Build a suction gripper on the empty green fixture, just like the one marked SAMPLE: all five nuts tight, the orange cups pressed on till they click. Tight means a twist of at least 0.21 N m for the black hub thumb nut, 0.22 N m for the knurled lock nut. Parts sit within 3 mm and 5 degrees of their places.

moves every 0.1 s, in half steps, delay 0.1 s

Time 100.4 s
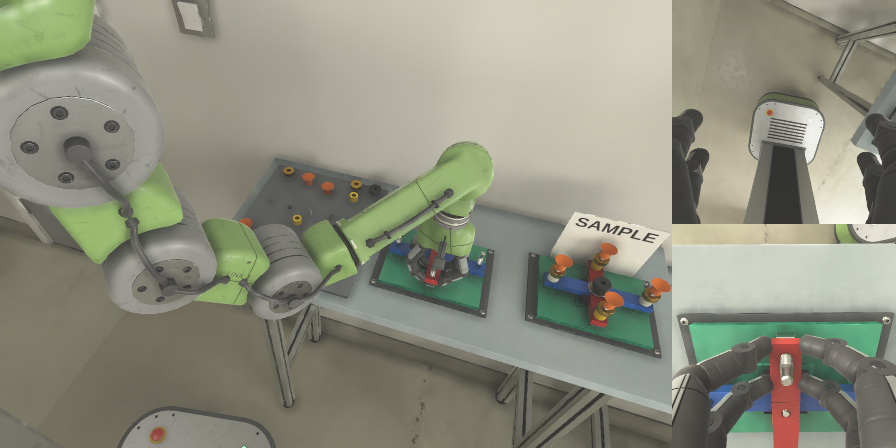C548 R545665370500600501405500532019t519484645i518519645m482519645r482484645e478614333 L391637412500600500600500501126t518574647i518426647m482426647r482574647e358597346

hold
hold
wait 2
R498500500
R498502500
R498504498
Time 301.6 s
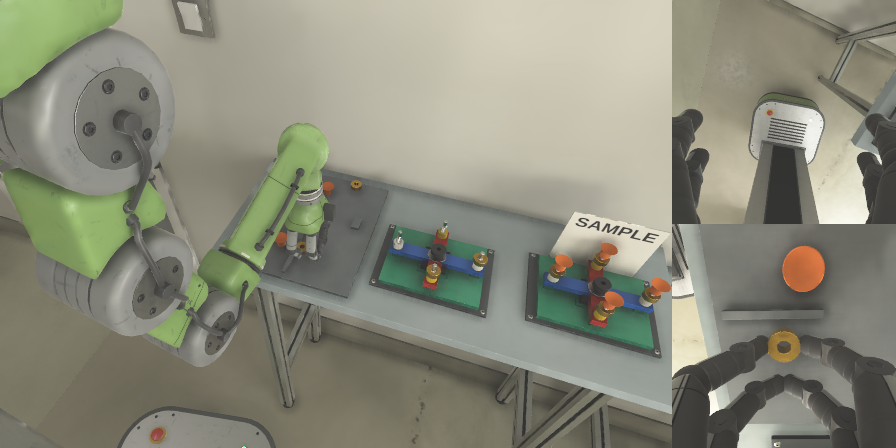C548 R486668387501600499533501594020t519482646i518519646m482505645r482494645e451624321 L391637412500600500600500501126t518574647i518426647m482426647r482574647e358597346

R542430503
R570436506500496500500
R592452508500494500500
R606468509500492500500
R610478509498492500500
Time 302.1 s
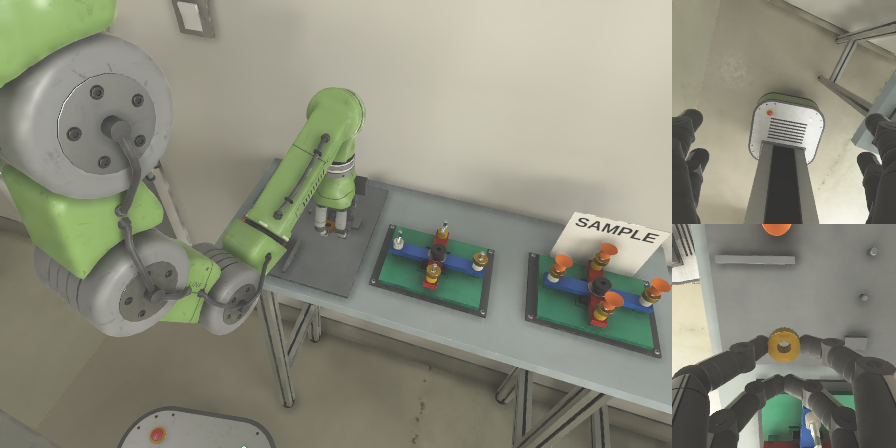C548 R502654389500600500530500595020t519482646i518519646m482505645r482494645e458619330 L391637412500600500600500501126t518574647i518426647m482426647r482574647e358597346

R610484507498492500500
R610484507500492498500
R610486507500492498500
R610486509500492498500
R610486509500492498500
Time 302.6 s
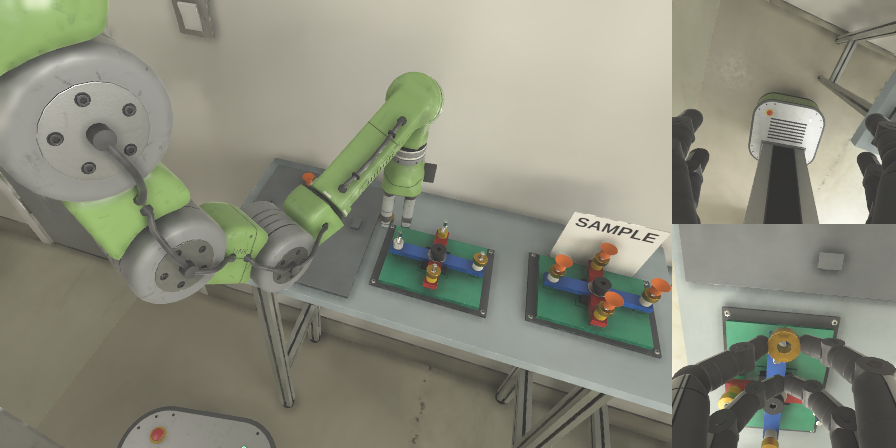C548 R531650392500600498523502597020t519482646i518519646m482505645r482494645e475612342 L391637412500600500600500501126t518574647i518426647m482426647r482574647e358597346

R608486509503492496500
R602492510503494496500
R588502507502494498500
R556514504
R526524503
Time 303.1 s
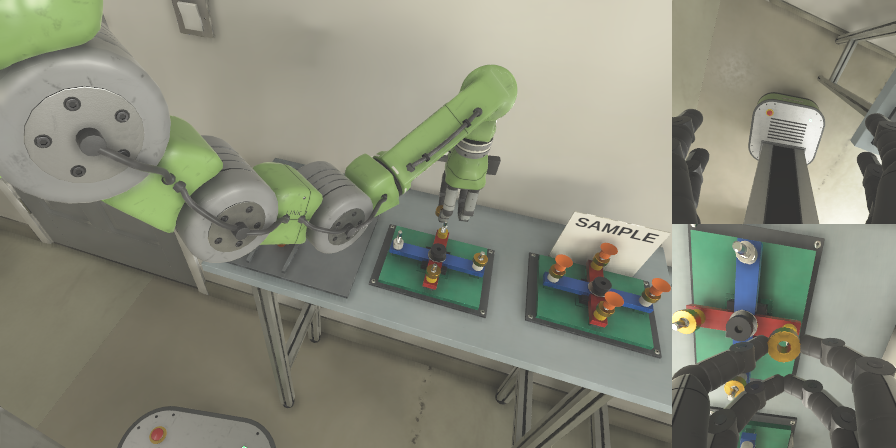C548 R557650394499600499517502599020t519482646i518519646m482505645r482494645e494602350 L391637412500600500600500501126t518574647i518426647m482426647r482574647e358597346

R504518501501500496500
R498506500
hold
hold
hold
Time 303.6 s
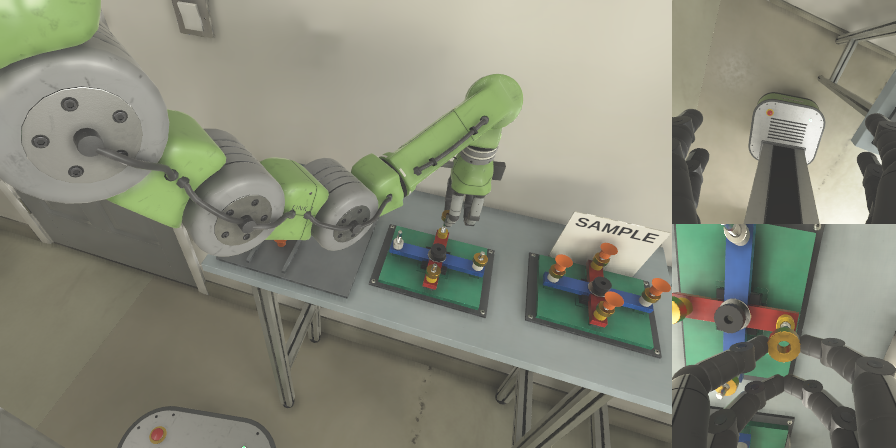C548 R559653394501600499517501599020t519482646i518519646m482505645r482494645e496601351 L391637412500600500600500501126t518574647i518426647m482426647r482574647e358597346

hold
R496500501
R494502501
R494504501
R496506499
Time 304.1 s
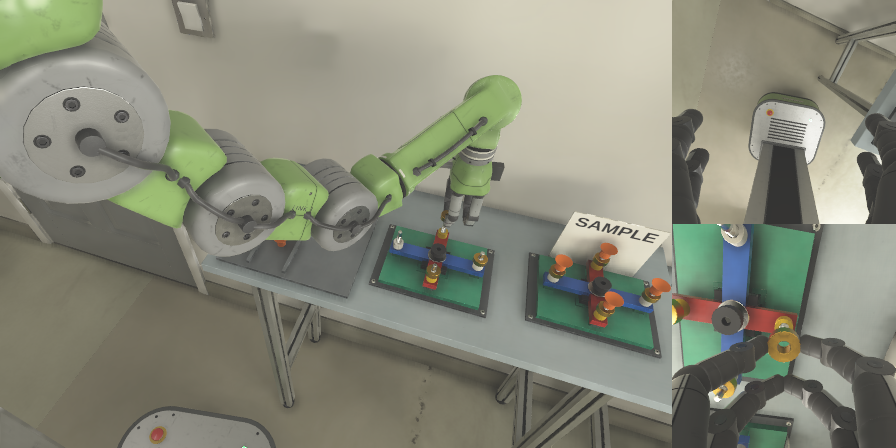C548 R559654395501600499517501599020t519482646i518519646m482505645r482494645e496601351 L391637412500600500600500501126t518574647i518426647m482426647r482574647e358597346

R498508498
R498510498
R496514497
R496518499
R496518499
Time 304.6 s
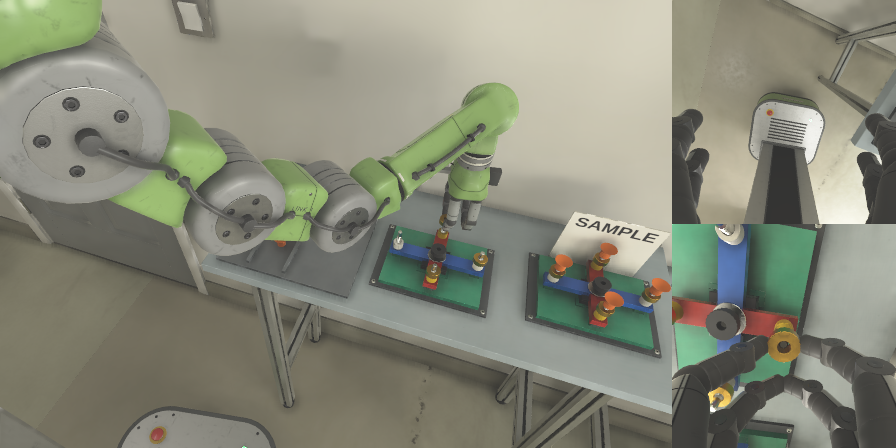C548 R559658395500600499517501599020t519482646i518519646m482505645r482494645e496602351 L391637412500600500600500501126t518574647i518426647m482426647r482574647e358597346

R498514500
R498508498
hold
hold
hold
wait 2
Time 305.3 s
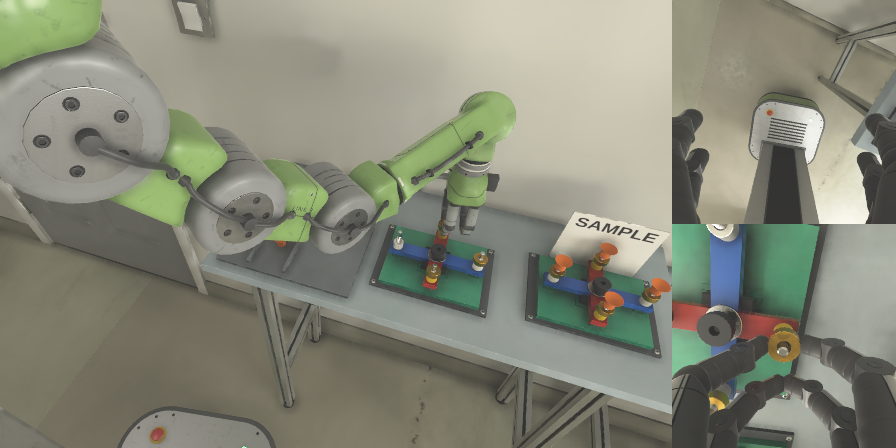C548 R559660395501600499517501599020t519482646i518519646m482505645r482494645e496602351 L391637412500600500600500501126t518574647i518426647m482426647r482574647e358597346

R496496497
hold
R496496499
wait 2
R498500498
R496504497t500514495i500480492m500482491r500518491
Rt500505498i500493498m500494497r500506497
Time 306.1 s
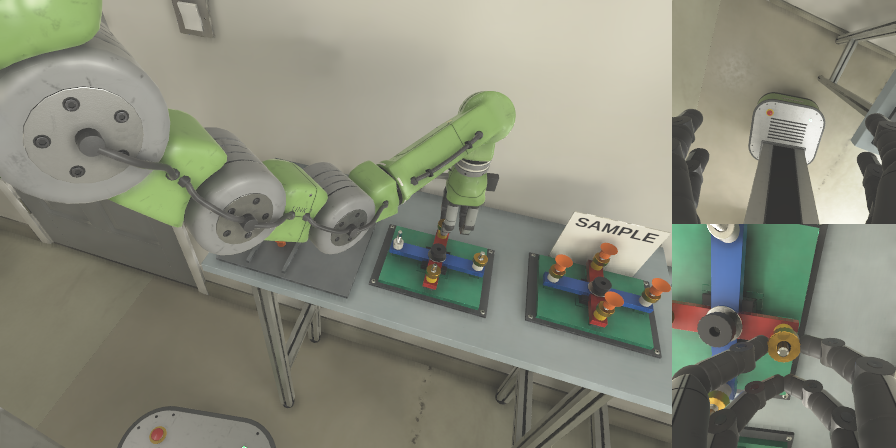C548 R559660395501600499517501599020t519482646i518519646m482505645r482494645e495603351 L391637412500600500600500501126t518574647i518426647m482426647r482574647e358597346

Rt500499500i500501500m500501500r500499500
Rt500499500i500501500m500501500r500499500
Rt500498500i500502500m500501500r500499500
Rt500498500i500502500m500502500r500498500
Rt500494500i500505500m500507500r500493500
Rt500494500i500507500m500515500r500485500
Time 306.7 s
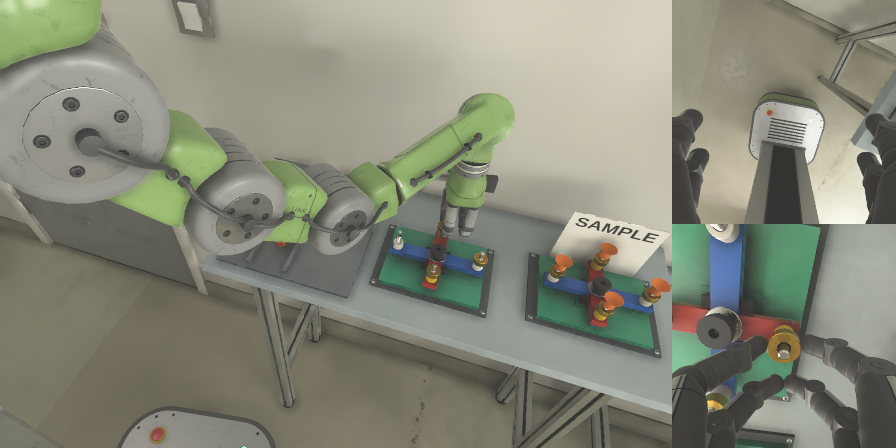C548 R559661395501600499517501599026t519479647i518522647m482507646r482492646e495603350 L391637412500600500600500501126t518574647i518426647m482426647r482574647e358597346

Rt500496500i500505500m500515501r500486501
Rt500501500i500501500r500490501
Rt500502500i500498500
R490496500m500503500r500498500
R482496501t500503500i500497500m500497500r500503500
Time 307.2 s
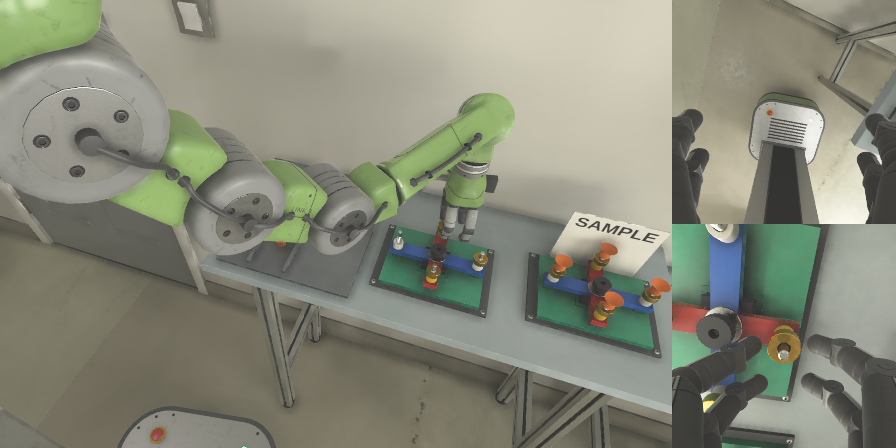C548 R559661395501600499517501599035t519475647i518526647m482523647r482477647e495603350 L391637412500600500600500501126t518574647i518426647m482426647r482574647e358597346

R477496502t500505500i500495500r500504500
R479498502i500495500m500496500
R486498502t500504499i500495499m500495499r500505499
Rt500501500i500498500m500499500r500501500
Ri500499500
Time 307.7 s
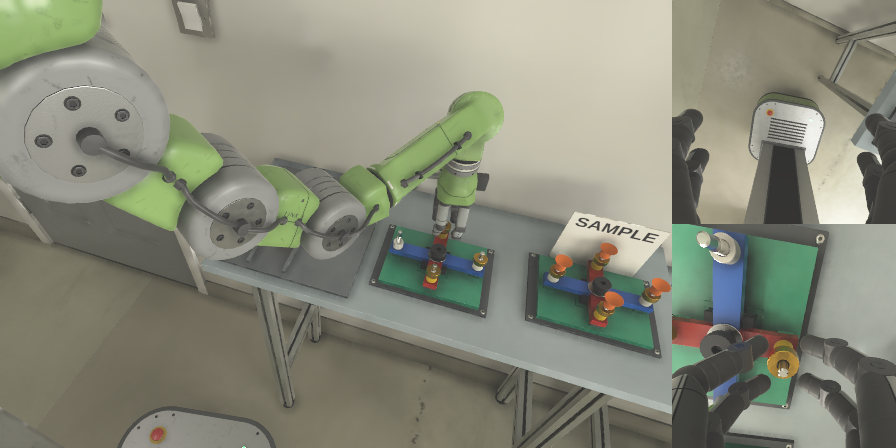C548 R554661396501600499517501599023t519481646i518520646m482519646r482482646e492605350 L391637412500600500600500501126t518574647i518426647m482426647r482574647e358597346

hold
R498498498500492500500t500503500i500498500m500497500r500502500
R498498498500456500500t500502499i500497499m500497499r500503499
R496498497500416500500t500506498i500491497m500491497r500509497
R496498497500394500500t499500500i500499500m500499500r500499500
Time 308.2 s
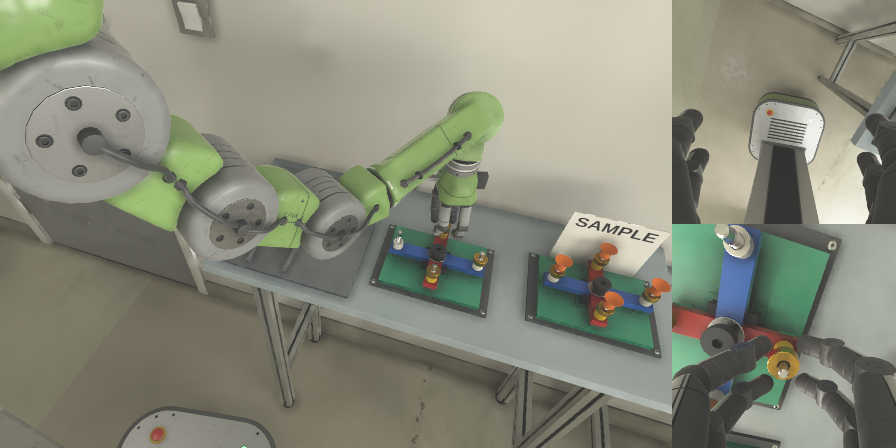C548 R555661396501600499496501600018t519483646i518518646m482517646r482483646e492605350 L391637412500600500600500501126t518574647i518426647m482426647r482574647e358597346

R498498498500388500500t500503499i500496499m500495499r500504499
R498498500500388500500t500499501i500502502m500502502r500498502
R498498498500388500500t500502500i500498500m500498500r500503500
R498498498502390500500t500506498i500492497m500492497r500508497
R498498498502388500500t500499501i500501501m500502501r500499501
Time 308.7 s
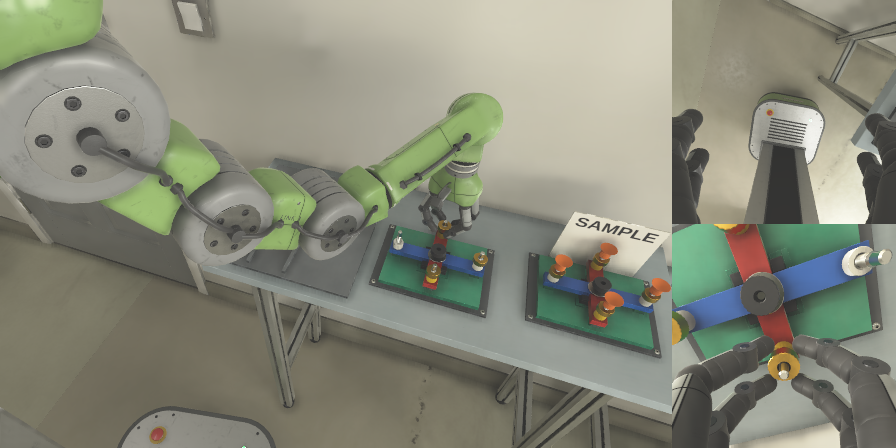C548 R555661395501600500410501543010t518487645i518513645m482511645r482488645e492604349 L391637412500600500600500501126t518574647i518426647m482426647r482574647e358597346

R496498497500388500500m500504501
R496498497500388500500i500505502
R498496500500390500500
R498498500500390498500r500499500
R498498500500388498500
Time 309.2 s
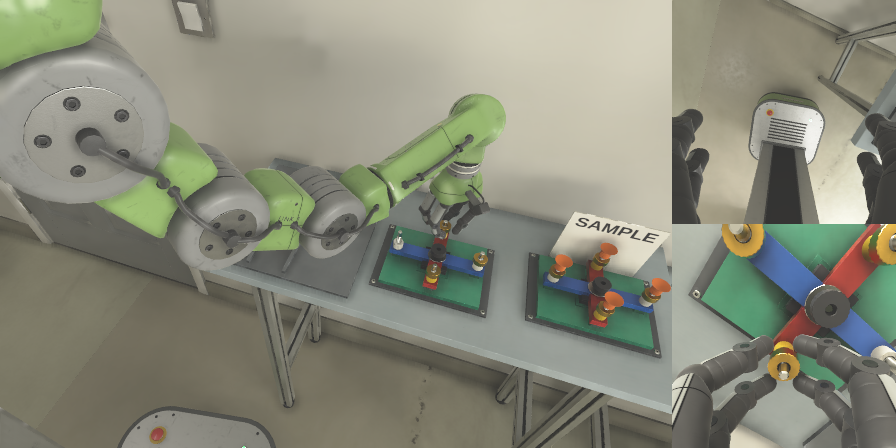C548 R555661396500600501410500457015t518484647i518516647m482515646r482485647e492603349 L391637412500600500600500501126t518574647i518426647m482426647r482574647e358597346

R496498497500388500500
R498498498500388500500
R498498498502388500500
R498498498500388500500
R498496498500390500500
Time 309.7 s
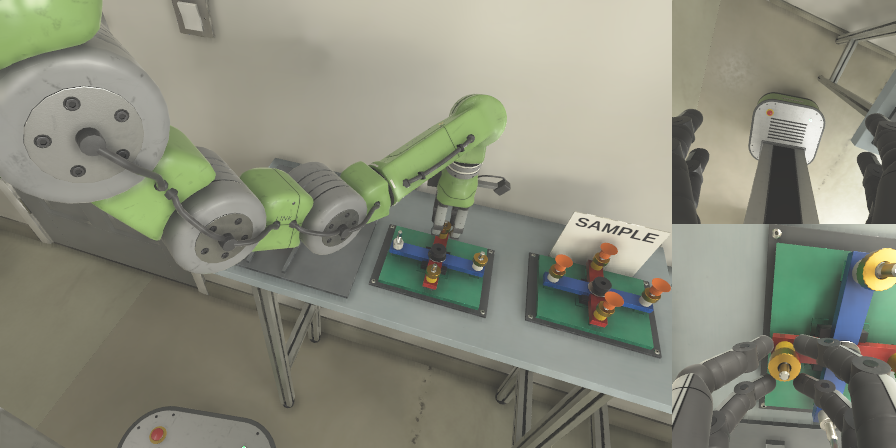C548 R554661396499600501488501401015t518484647i518516647m482515646r482485647e493601349 L391637412500600500600500501126t518574647i518426647m482426647r482574647e358597346

R496498499500390500500
R496498497500388500500t500504500i500497500m500498500r500503500
R498498498500388500500t500506500i500495500m500495500r500505500
R498498498502394500500t500506500i500495500r500505500
R498498500502422500500t500506500i500495500m500495500r500505500
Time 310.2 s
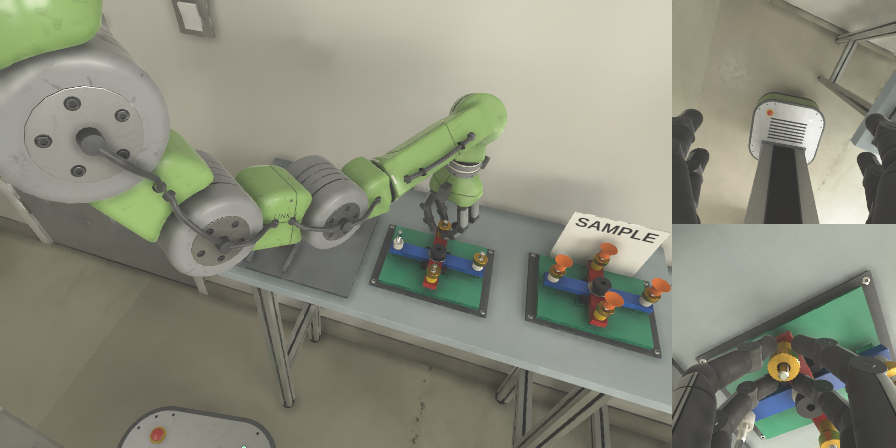C548 R554661395499600499576500435008t518489647i518513647m482513647r482488647e493599350 L391637412500600500600500501126t518574647i518426647m482426647r482574647e358597346

R498496500500450500500t500506500i500495500m500495500r500506500
R496498497500466500500i500495500m500495500r500506500
R498498498500470500500i500495500m500501500
R498498498500472500500t500505497i500494497m500494497r500506496
R498498500500470500500t500509495i500489494m500489494r500512493
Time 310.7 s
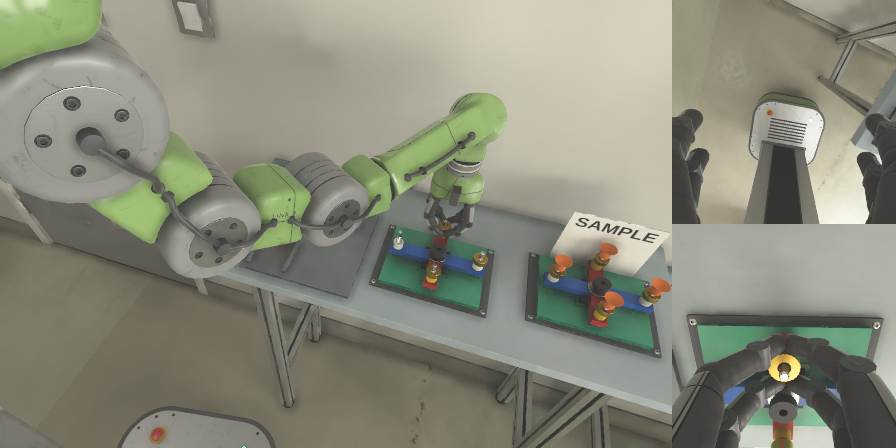C548 R554661396499600499596501472000t519494647i518508648m482509647r482493648e493598350 L391637412500600500600500501126t518574647i518426647m482426647r482574647e358597346

R498498500500470500500t500512494i500484491m500484492r500516491
R498496498500506498500
R496496497500562498500
R498496500500602500500t499509496i500487494m500489495r500513494
R498496500500614500500t499509495i500486493m500488494
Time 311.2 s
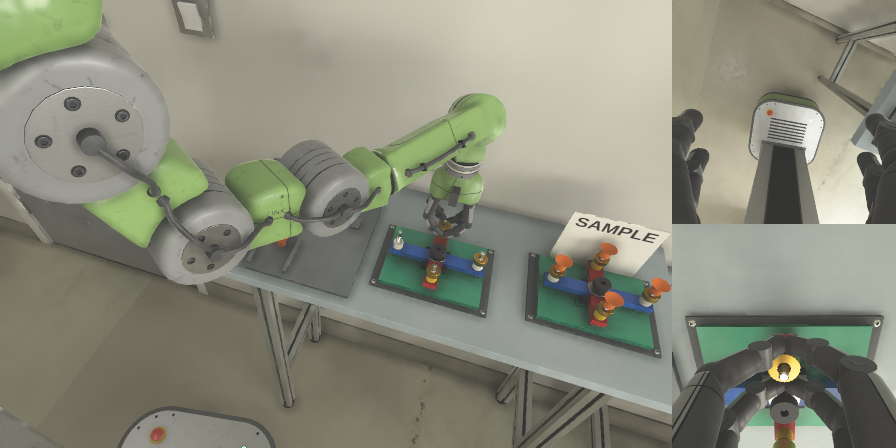C548 R554661395499600499591501459000t519496646i518507646m482506645r482495646e493593350 L391637412500600500600500501126t518574647i518426647m482426647r482574647e358597346

R498496498500616500500t499511495i500484493m500486494r500515493
R498496498500616498500i500484492
R498496498500616498500
R498498498500614500500m500485493
R498498498500614500500
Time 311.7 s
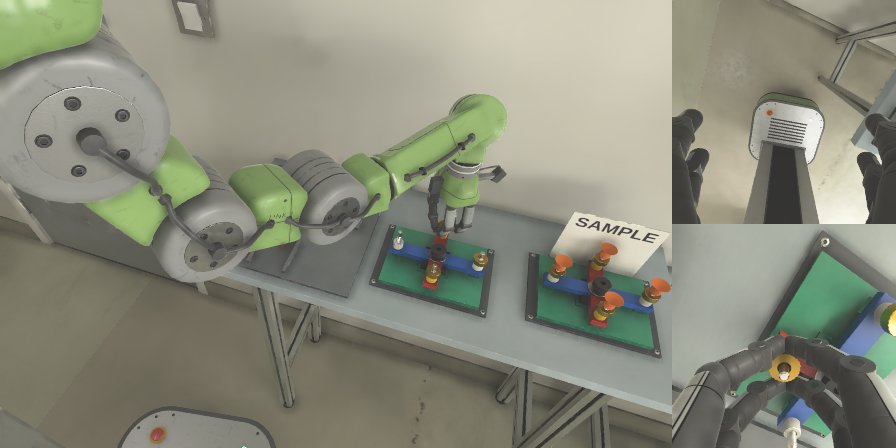C548 R554661396499600501512501401000t519496646i518507646m482507646r482496646e493596349 L391637412500600500600500501126t518574647i518426647m482426647r482574647e358597346

R498498498500616500500
R496498499500616500500
R496498499500614500500
R498498498500614500500
R498496498500616500500m500484493
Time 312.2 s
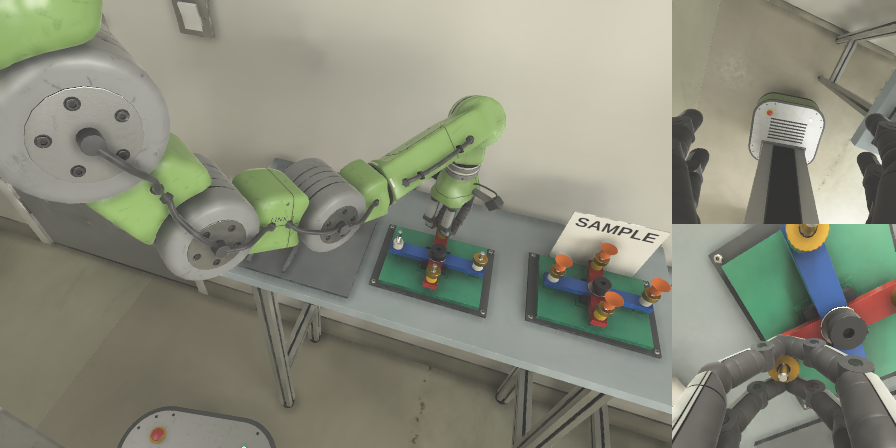C548 R554662395500600501421501438000t519498646i518504645m482507646r482496646e492599349 L391637412500600500600500501126t518574647i518426647m482426647r482574647e358597346

R498496500500616500500
R498498500498616500500
R498498498498616500500
R498496498500614500500
R498498498500614500500i500487494
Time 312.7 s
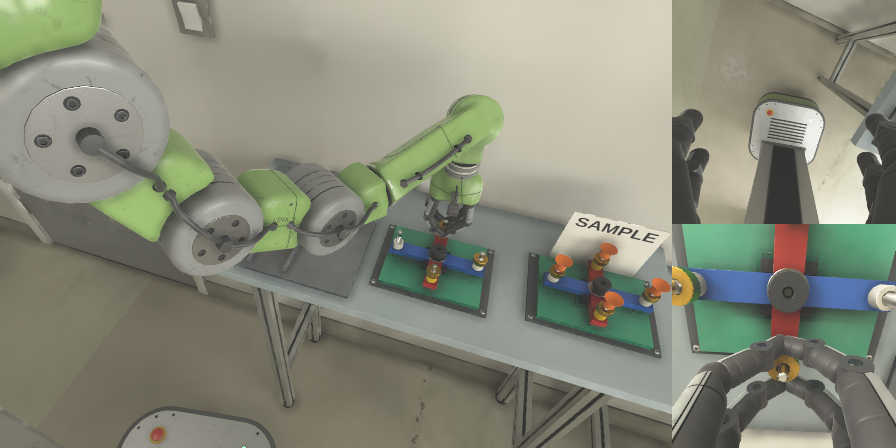C548 R554662395501600500407501536000t519497646i518504645m482506646r482496646e492602349 L391637412500600500600500501126t518574647i518426647m482426647r482574647e358597346

R498498498500616500500
R498498500500616500500
R498498500500616500500r500515492
R496498497500614500500t499511494
R496498497500614500500
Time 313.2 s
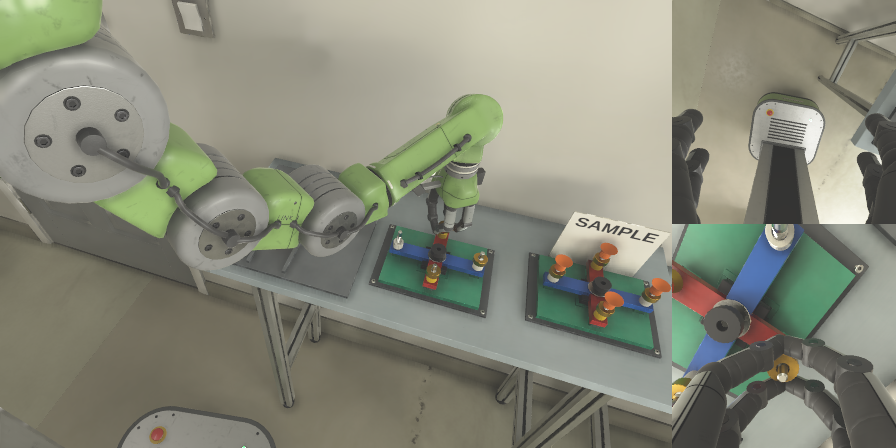C548 R554662396501600499482501598000t519497646i518504645m482506646r482496646e492603350 L391637412500600500600500501126t518574647i518426647m482426647r482574647e358597346

R498498498500616500500
R498498498500616500500
R498498498500616500500i500486493
R498498498500614500500
R498498500500614498500t499508496i500489495m500487494r500512494
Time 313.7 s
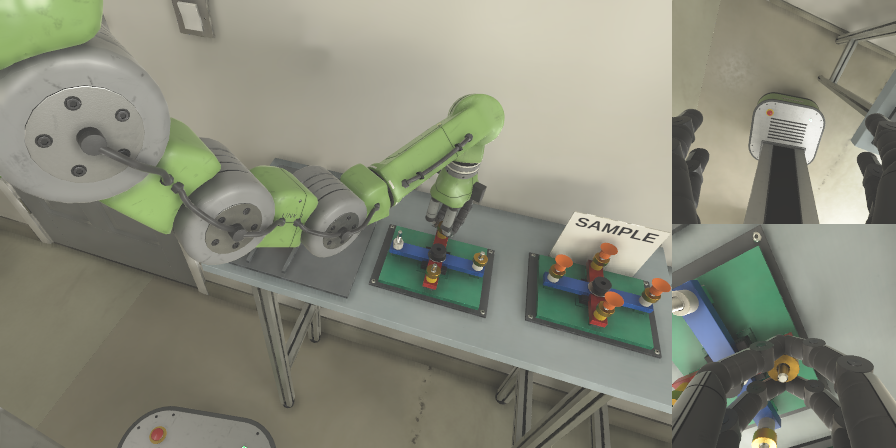C548 R555662395499600499581501558000t519497646i518504645m482506646r482496646e493604350 L391637412500600500600500501126t518574647i518426647m482426647r482574647e358597346

R496498499500614498500t499499498i500499498m500496497r500502497
R496498497500588500500t499490500i500508500m500506500r500492500
R496498497500544500500t499488501i500512502m500509501r500489501
Rt500487502i500514503r500488502
Rt500491501i500511502r500490501e502486502
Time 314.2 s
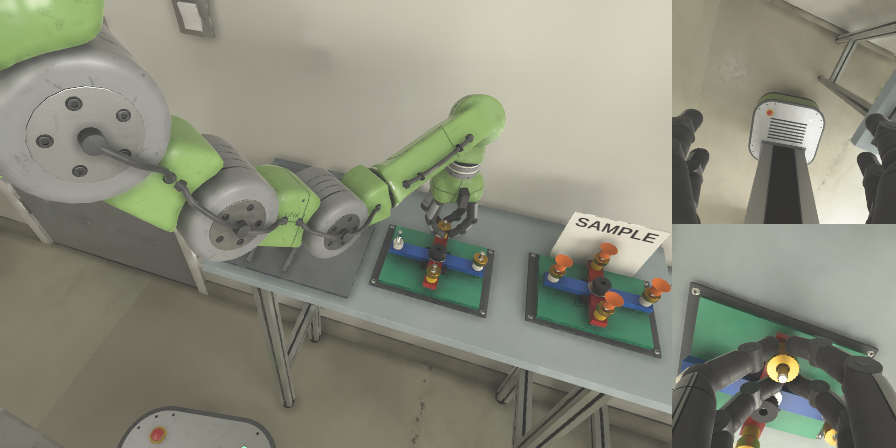C548 R554662395499600499600501502008t518487646i518511646m482512646r482488646e493604350 L391637412500600500600500501126t518574647i518426647m482426647r482574647e358597346

R498496500t500498500i500503500r500497500
Rt500501500i500499500r500501500e502488502 Le502502502
Rt500503500
hold
hold
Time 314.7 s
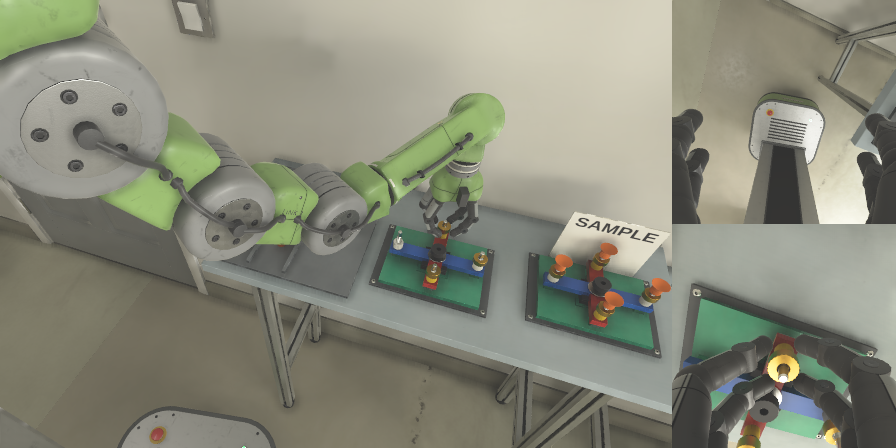C548 R554662396499600499600501502016t518484647i518516647m482515647r482484647e493603350 L391637412500600500600500501126t518574647i518426647m482426647r482574647e358597346

hold
R498498498500454500500
R498498498500408500500
R496498497500386500500
R496496497500386500500
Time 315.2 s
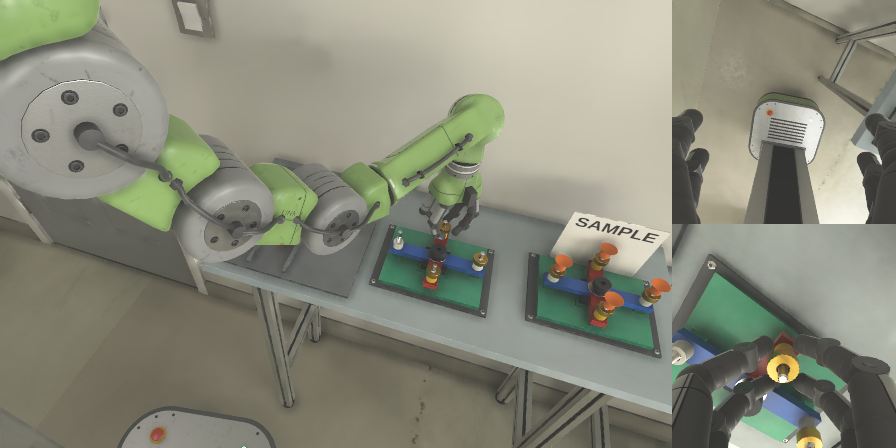C548 R554662395500600499591501542015t518485647i518516647m482515647r482484647e493602350 L391637412500600500600500501126t518574647i518426647m482426647r482574647e358597346

R498496498500386500500
R498498500500386500500
R496498499500384500500
R498496500500384500500
R498498498500386500500
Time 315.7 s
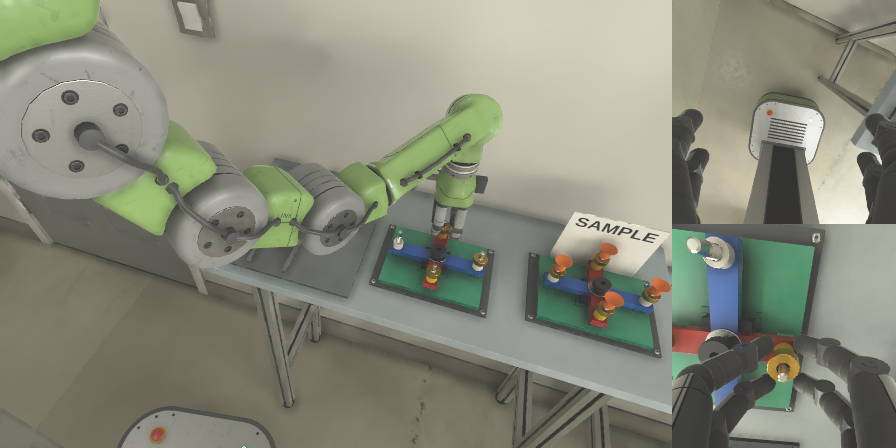C548 R554661396501600499501501600015t518485647i518516647m482515647r482484647e492602350 L391637412500600500600500501126t518574647i518426647m482426647r482574647e358597346

R496498497500386500500
R496496497500384500500
R498496498500384500500
R498498498500386500500
R498498498500386500500
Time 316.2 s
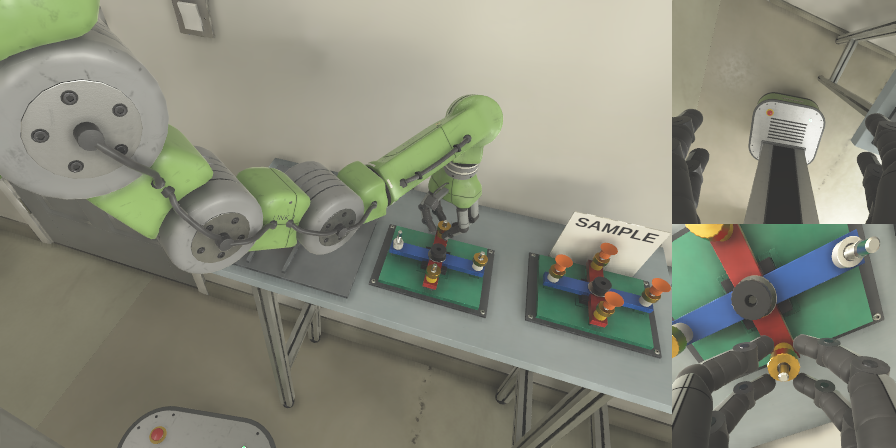C548 R554661395501600500421501561015t518485647i518516647m482515647r482484647e492601349 L391637412500600500600500501126t518574647i518426647m482426647r482574647e358597346

R498498498500386500500
R498496498500384500500
R496498497500384500500
R498498498500386500500
R498498498500386500500
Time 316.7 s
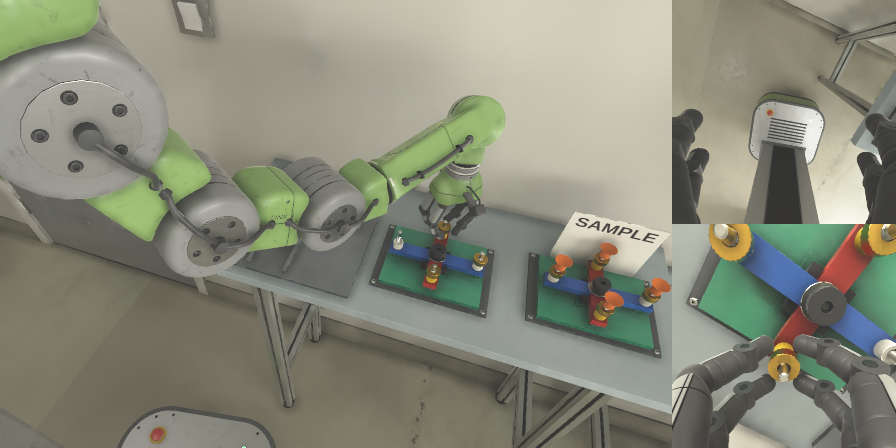C548 R554662395500600501407500463015t518485647i518516647m482515647r482484647e492599349 L391637412500600500600500501126t518574647i518426647m482426647r482574647e358597346

R498496500500386500500
R496496499502386500500
R498496500502384500500
R498498498500384498500
R498498498500386498500
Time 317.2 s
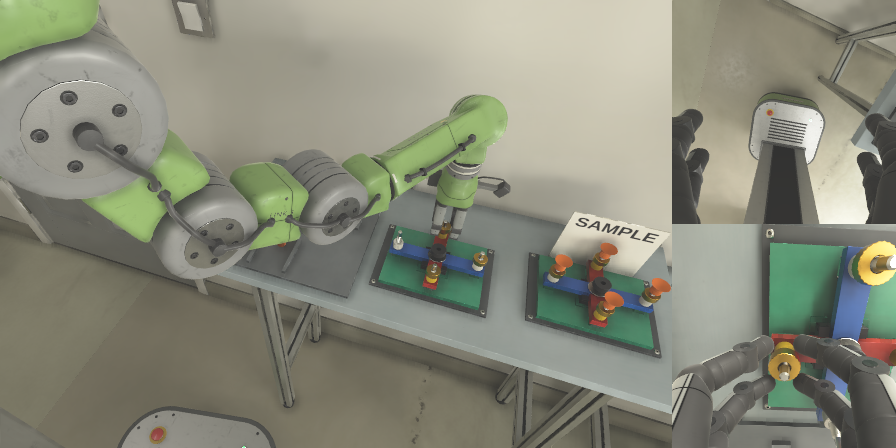C548 R554661395499600501483500401015t518485647i518516647m482515647r482484647e493596349 L391637412500600500600500501126t518574647i518426647m482426647r482574647e358597346

R496498497500386500500
R498496498500386500500t500503500i500497500m500497500r500503500
R498498498500384500500t500505500i500494500m500495500r500505500
R498498498500384500500t500505500m500495500r500505500
R496496499502386500500t500505500i500494500m500495500r500505500
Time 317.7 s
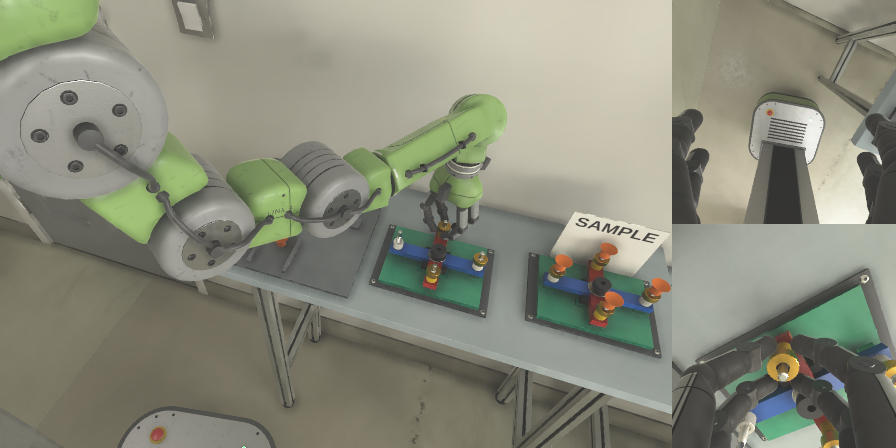C548 R555661395499600499575500434008t518488647i518512647m482512647r482487647e493593350 L391637412500600500600500501126t518574647i518426647m482426647r482574647e358597346

R496496499500400500500t500505500i500494500m500495500r500505500
R498498498500476500500t500505500i500494500m500494500r500505500
R498498498500560500500t500500499m500500499r500506500
R498498498500606500500t500504498i500493497m500494497r500506497
R498498498500614500500t500511495i500486493m500485493r500513494
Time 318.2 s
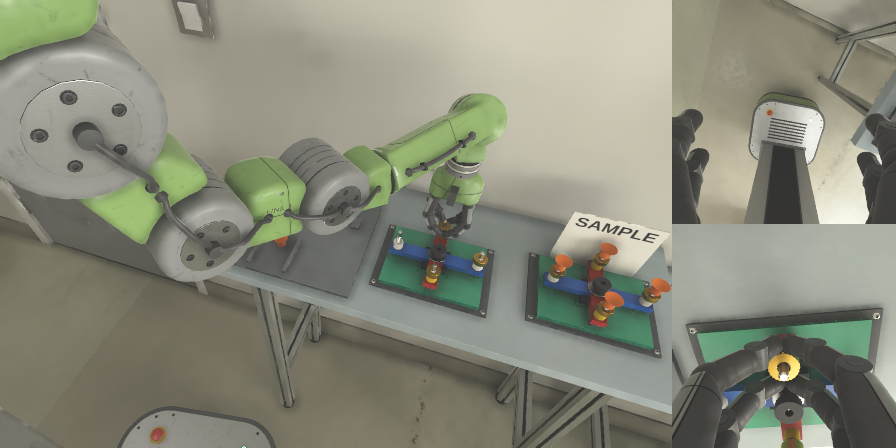C548 R554661395499600499587501451000t519492647i518506647m482509647r482494647e493592350 L391637412500600500600500501126t518574647i518426647m482426647r482574647e358597346

R498498498500616500500t500514494i500483490m500481491r500516491
R498498498500616500500i500483491
R498496498500614498500r500513493
R496496497500614498500i500485492
R496496499500616500500m500486493
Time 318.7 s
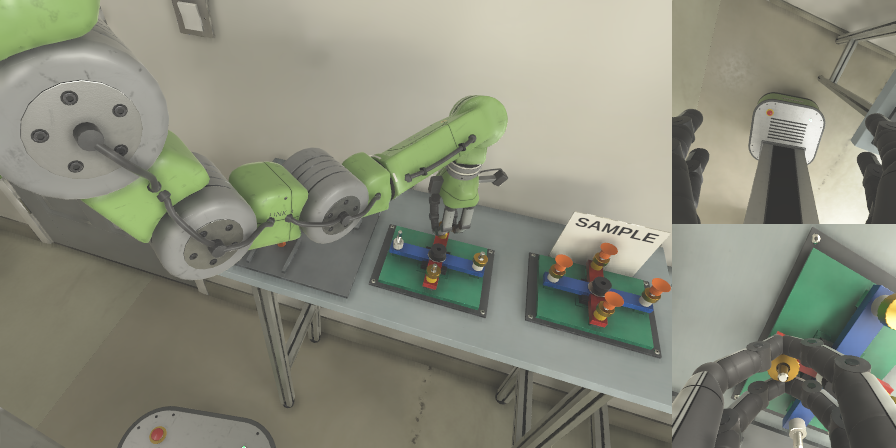C548 R555662395499600501504501400000t519495646i518503646m482504645r482497645e493596349 L391637412500600500600500501126t518574647i518426647m482426647r482574647e358597346

R498496500500616500500
R498496498500616500500
R498496498500616500500
R498498498500616500500
R498496500500614500500
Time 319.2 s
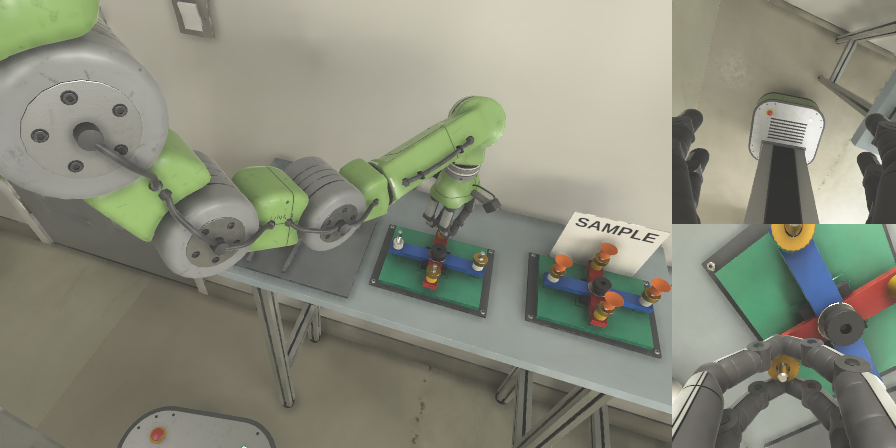C548 R554662395500600501416500445000t519495646i518503646m482504645r482497645e492599349 L391637412500600500600500501126t518574647i518426647m482426647r482574647e358597346

R498496500500614500500
R498498498500616500500
R498498498500616500500
R498496498500614500500
R498498500500614500500
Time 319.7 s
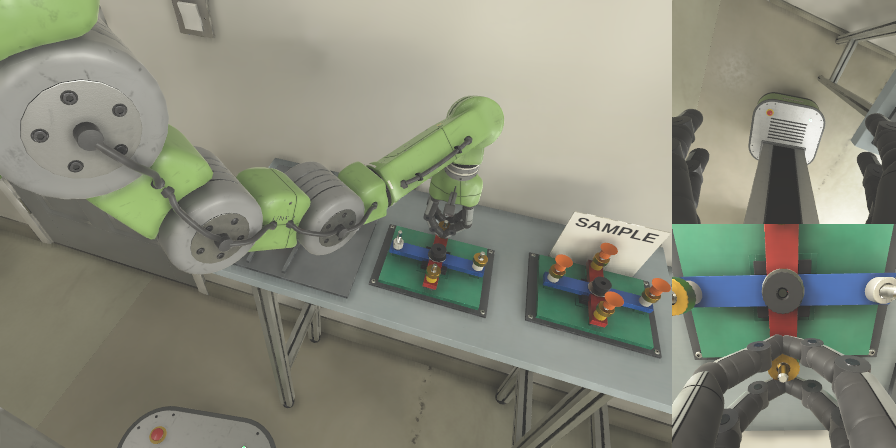C548 R554662395501600501415500552000t519496646i518503646m482504646r482497645e492601349 L391637412500600500600500501126t518574647i518426647m482426647r482574647e358597346

R498498498500616500500
R496498497500616500500
R496498497500616500500
R498498498500614500500
R498498498500614500500
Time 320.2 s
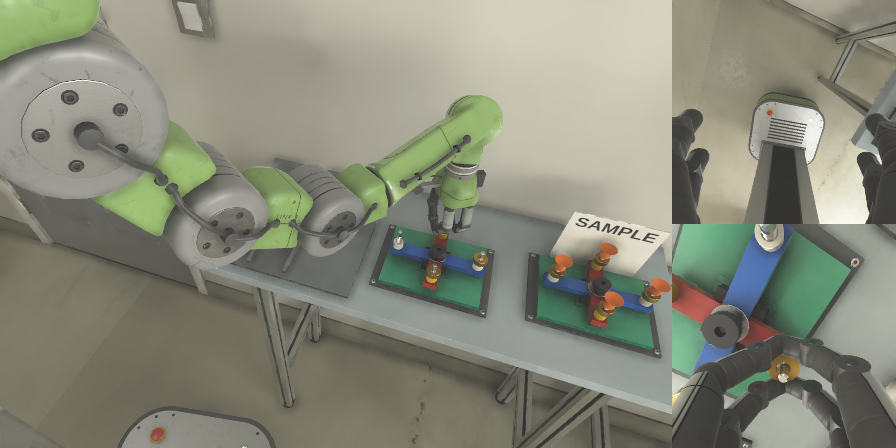C548 R554662395501600500490500600000t519496646i518503646m482504646r482497645e492602349 L391637412500600500600500501126t518574647i518426647m482426647r482574647e358597346

R498498498500616500500
R498498498500616500500
R498498498500616500500
R498498498500616500500i500486493
R498498498500614500500t499505497i500492495m500492495r500507496
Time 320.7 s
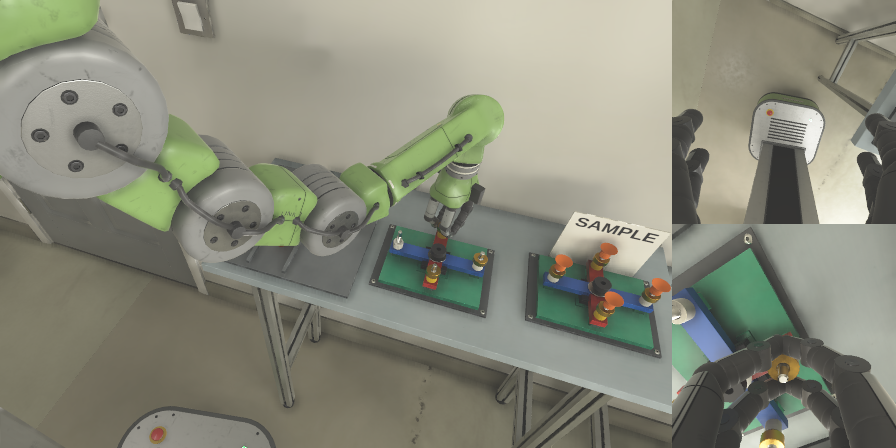C548 R555662395500600499586501551000t519495646i518503646m482504645r482497645e493603350 L391637412500600500600500501126t518574647i518426647m482426647r482574647e358597346

R496498497500608500500t499496499i500503499m500503499r500496500
R496496497500570500500t499490501i500512501m500511501r500488502
Rt499489501i500514502m500512502r500486502
R498496498500504498500t500490501i500514502m500512502r500486502
Rt500496501i500508501m500505501
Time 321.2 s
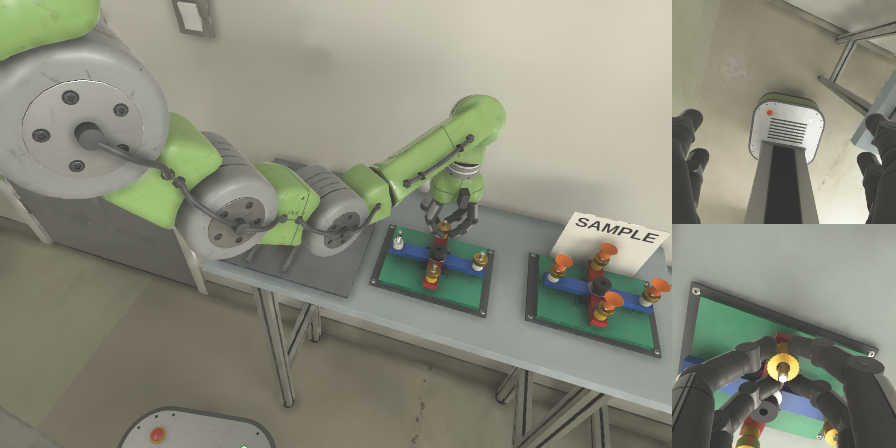C548 R554662395499600499600501503011t518486646i518513646m482513646r482487646e493603350 L391637412500600500600500501126t518574647i518426647m482426647r482574647e358597346

R496498499500500500500t500499500i500501500m500501500r500499500
R498498500500492500500t500501500
R498498500500454500500
R498498500500412500500t500501500m500499500
R496498497500390500500i500499500r500501500
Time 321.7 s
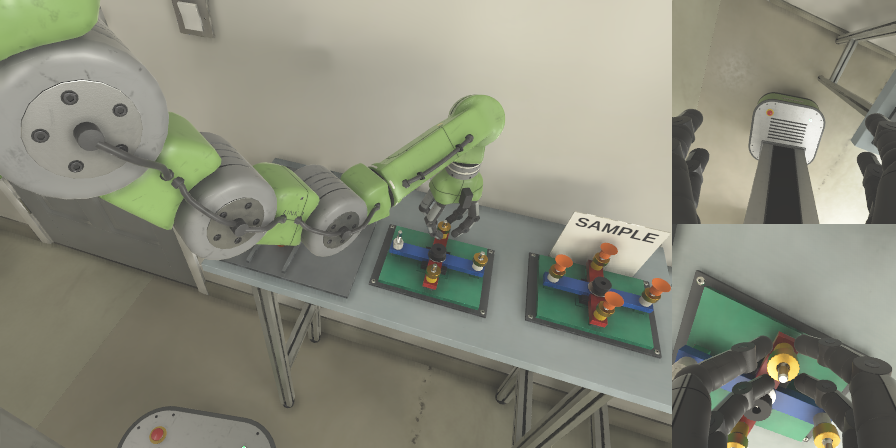C548 R555662395499600499594501533016t518484646i518516647m482516646r482484646e493603350 L391637412500600500600500501126t518574647i518426647m482426647r482574647e358597346

R496496497500386500500
R496496497500386500500
R498498500500384500500
R498498500500384500500
R498498498500384500500
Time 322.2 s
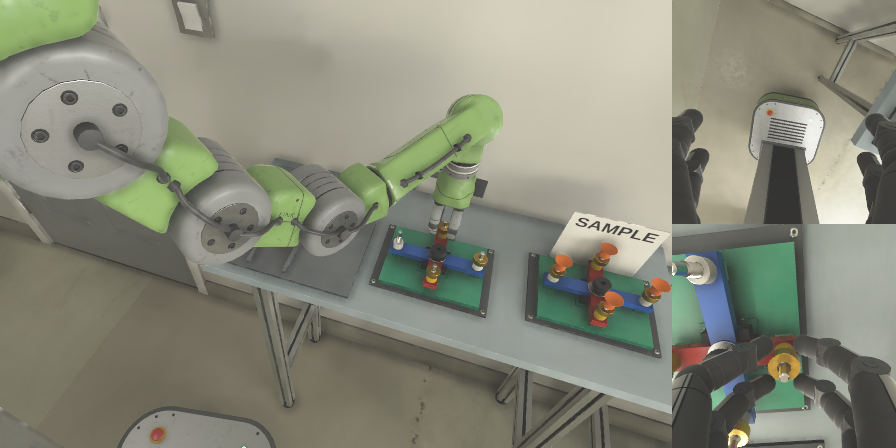C548 R554662395501600499531501595015t518484646i518516647m482516646r482484646e492603350 L391637412500600500600500501126t518574647i518426647m482426647r482574647e358597346

R496498497500386500500
R498496498500386500500
R496498499500386500500
R498498500500386500500
R498498498500384500500
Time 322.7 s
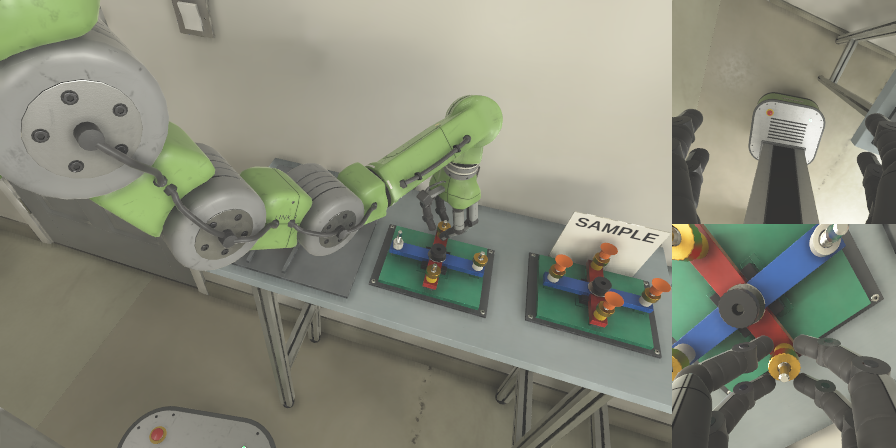C548 R554662395501600500435501576015t518484646i518516647m482516646r482484646e492602349 L391637412500600500600500501126t518574647i518426647m482426647r482574647e358597346

R498496498500384500500
R496498497500386500500
R496498497500386500500
R498498498500384500500
R498496500500384500500
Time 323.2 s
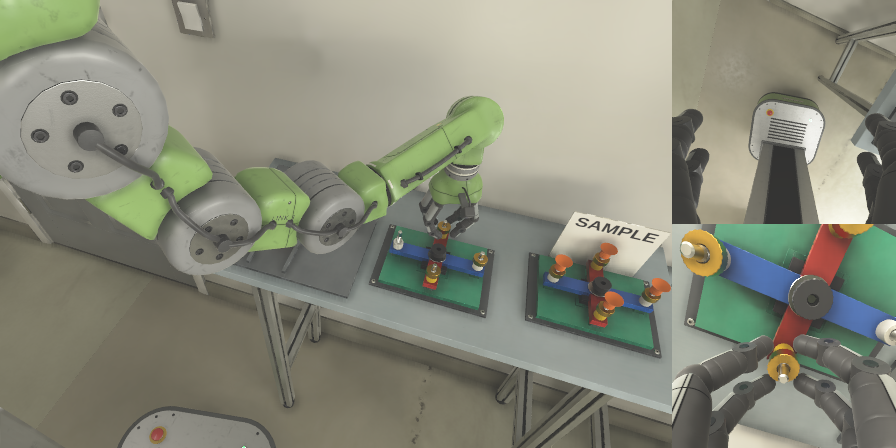C548 R554662395500600501404500473015t518484646i518516646m482516646r482484646e492600349 L391637412500600500600500501126t518574647i518426647m482426647r482574647e358597346

R498496500500386500500
R498498498502386500500
R498498498502386500500
R496498497500386500500
R496498499500384498500
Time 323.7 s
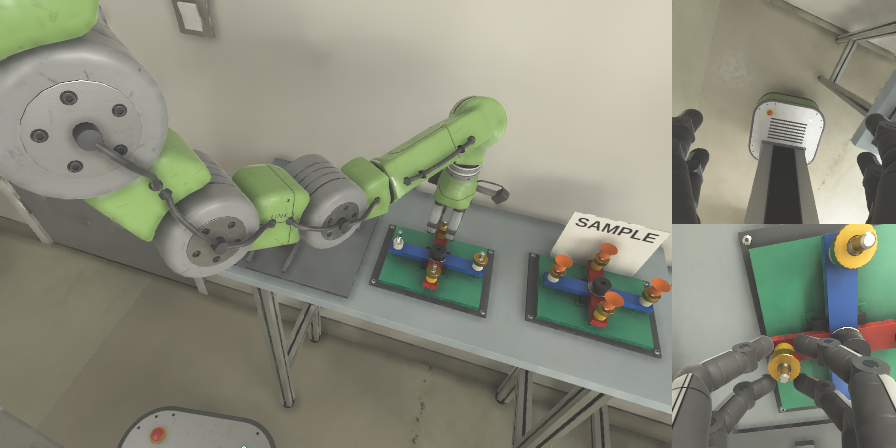C548 R554662395499600501472500404015t518484646i518516647m482516646r482484646e492597349 L391637412500600500600500501126t518574647i518426647m482426647r482574647e358597346

R498498500500384500500
R498496498500386500500
R498496498500386500500t500502500i500497500m500498500r500502500
R498498498502386500500t500505500i500495500m500495500r500504500
R498498500502384500500
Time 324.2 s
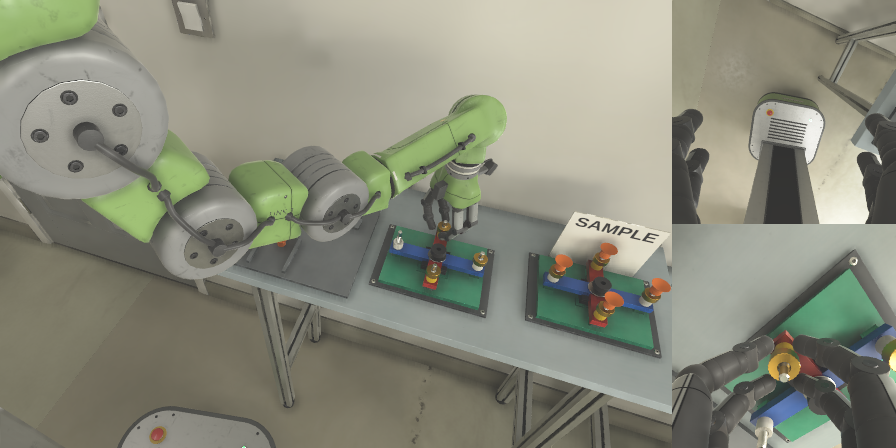C548 R554662395499600500560500420013t518485646i518514647m482515646r482485646e493595350 L391637412500600500600500501126t518574647i518426647m482426647r482574647e358597346

R496498497500384500500t500505500i500495500m500495500r500504500
R496496499500400500500t500505500i500495500m500495500r500504500
R498498500500476500500i500495500m500495500r500504500
R498498500500560500500t500499500i500495500m500495500r500504500
R498498498500606500500i500496500m500500499r500505500
